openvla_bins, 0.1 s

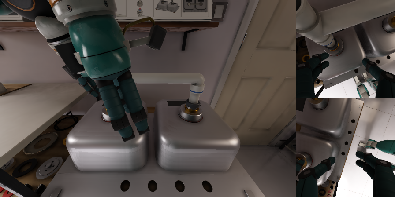R -32 34 189, 20 81 55, 34 47 -82, 49, tips 0 -34 145, 12 33 147, -12 33 147. L -135 -15 327, 16 60 78, 91 21 -35, 82, tips 0 50 146, 12 -49 147, -12 -49 147. Base. Head 0 30. Camera 269, 0 -87 -50

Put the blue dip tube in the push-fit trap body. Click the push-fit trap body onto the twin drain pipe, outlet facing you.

128 128 128 128 128 128 101 128 128 128 128 128 128 128 128 128 128 128 128 128 128 128 167 128 128 128 128 128 128 128 128 128 128 133 128 128 128
